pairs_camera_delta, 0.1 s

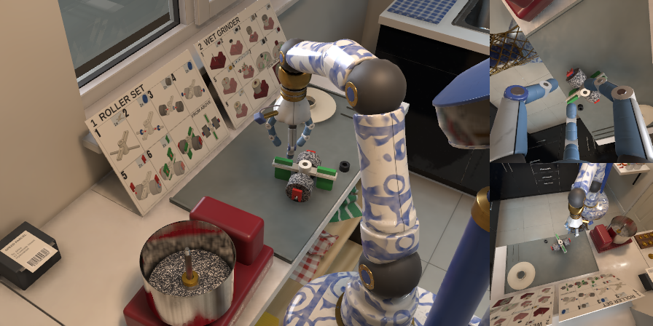R 110 -44 1336, -1 75 66, 0 -66 75, 47, tips 0 -32 146, 27 16 147, -27 16 147. Base. Camera 1961, 1 -74 -67

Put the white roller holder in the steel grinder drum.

position x=+27 y=-1 z=+48 rotation rx=+0.9 ry=+5.5 rz=+5.1 grip=-1 thumb thumb_x=+0 thumb_y=+1 thumb_z=+0 index index_x=+0 index_y=+0 index_z=+0 middle middle_x=+0 middle_y=+0 middle_z=-1 | base forward=+0 left=+0 turn_left=+0.0
